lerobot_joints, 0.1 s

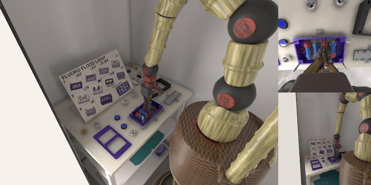R joints 24 8 48 110 -1 14 -4, 380 -153 49, 0 0 -100, -33 -94 0, 0. Torso joints 335. Base. Camera 166 514 775, 29 -70 -66, -93 -38 0
{"j1.pos": 23.7, "j2.pos": 8.3, "j3.pos": 47.7, "j4.pos": 110.1, "j5.pos": -0.6, "j6.pos": 13.8, "j7.pos": -3.9, "grip.pos": 0, "t1.pos": 335.5, "forward.pos": 0.0, "left.pos": 0.0, "turn_left.pos": 0.0}

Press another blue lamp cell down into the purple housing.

{"j1.pos": 21.2, "j2.pos": 7.1, "j3.pos": 47.3, "j4.pos": 111.0, "j5.pos": -0.5, "j6.pos": 14.4, "j7.pos": -1.4, "grip.pos": 0, "t1.pos": 335.5, "forward.pos": 0.1, "left.pos": -0.1, "turn_left.pos": 0.0}
